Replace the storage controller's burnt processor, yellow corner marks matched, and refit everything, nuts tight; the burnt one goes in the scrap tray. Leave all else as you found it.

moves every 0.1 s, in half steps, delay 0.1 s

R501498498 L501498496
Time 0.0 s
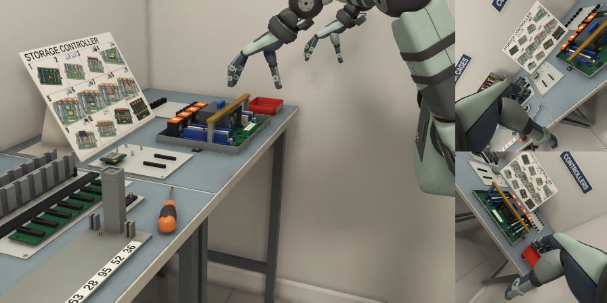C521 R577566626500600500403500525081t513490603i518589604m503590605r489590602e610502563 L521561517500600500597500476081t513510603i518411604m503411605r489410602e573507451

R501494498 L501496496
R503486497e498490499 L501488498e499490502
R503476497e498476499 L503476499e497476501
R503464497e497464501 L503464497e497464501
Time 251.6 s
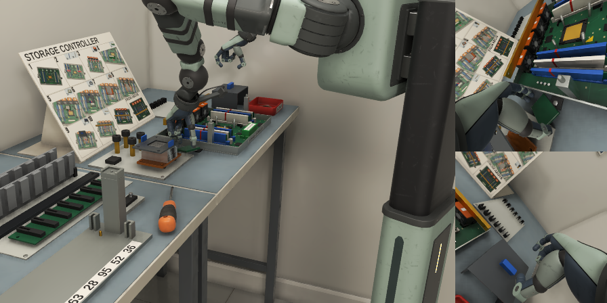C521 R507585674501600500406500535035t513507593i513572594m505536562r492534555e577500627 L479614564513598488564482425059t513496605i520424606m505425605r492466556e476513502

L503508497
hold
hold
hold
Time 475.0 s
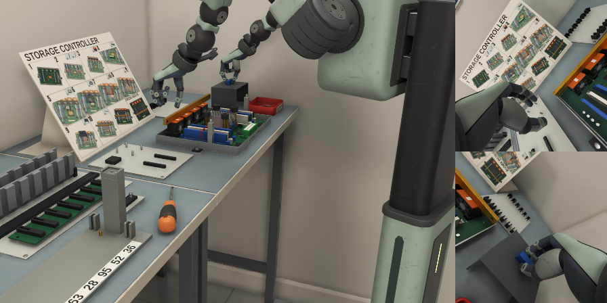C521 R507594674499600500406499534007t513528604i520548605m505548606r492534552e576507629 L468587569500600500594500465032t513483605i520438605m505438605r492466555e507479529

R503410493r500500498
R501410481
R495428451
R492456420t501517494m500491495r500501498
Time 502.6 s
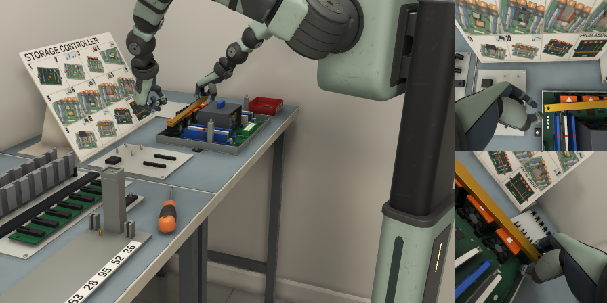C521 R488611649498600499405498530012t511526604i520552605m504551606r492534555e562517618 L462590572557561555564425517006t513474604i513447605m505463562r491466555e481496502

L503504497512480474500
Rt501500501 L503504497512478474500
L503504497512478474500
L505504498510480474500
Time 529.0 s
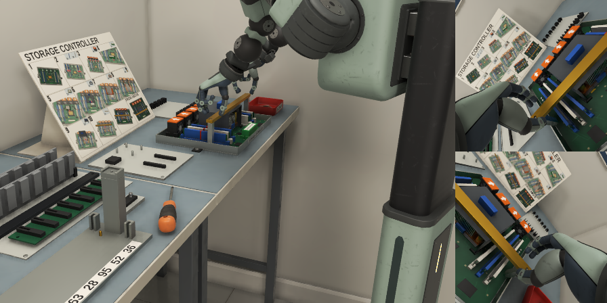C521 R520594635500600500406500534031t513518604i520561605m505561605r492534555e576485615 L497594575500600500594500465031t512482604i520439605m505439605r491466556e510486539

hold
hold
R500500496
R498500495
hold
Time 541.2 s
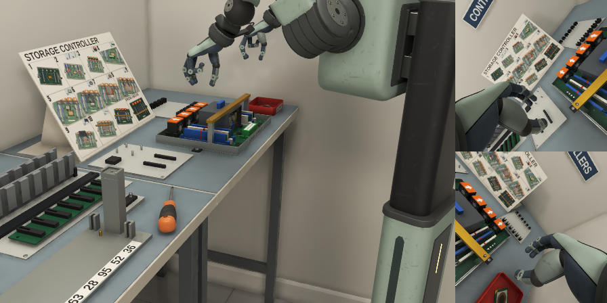C521 R526570652500600500406500534035t513515605i520563605m505563605r492533555e591473615 L490570558500600500594500465036t512485604i520437605m505436605r491466555e507468511

hold
hold
hold
hold
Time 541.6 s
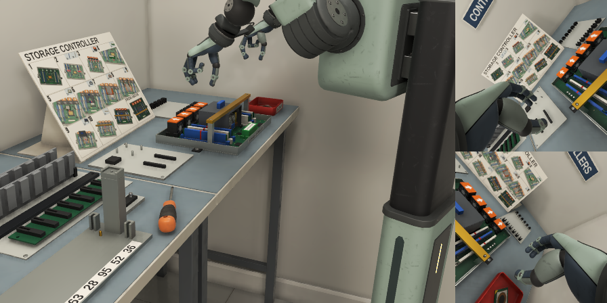C521 R526570652500600500406500534035t513515605i520563605m505563605r492533555e591473615 L490570558500600500594500465036t512485604i520437605m505436605r491466555e507468511

done
